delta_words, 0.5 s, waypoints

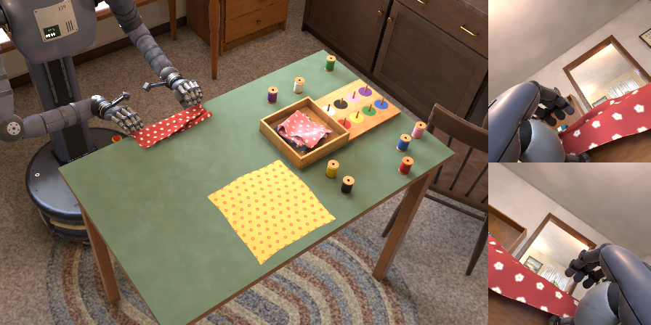R -294 1310 1270, 65 34 -68, 24 -94 -25, 54, tips 16 13 125, 21 82 125, 4 83 126, -12 80 121, -27 82 110. L -130 1310 1389, 44 34 -83, -16 94 30, 54, tips 15 -13 125, 21 -82 126, 4 -83 125, -12 -80 122, -27 -82 110. Base. Camera 1310, 3 75 66, 100 -4 0

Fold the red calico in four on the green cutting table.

R left 2 up 10 away 1 close 16t499507500i500490500m500491500r500492500l499495499 L left 1 up 9 away 2 close 16t500493500i500510500m500509500r500507500l500505499 B500500500
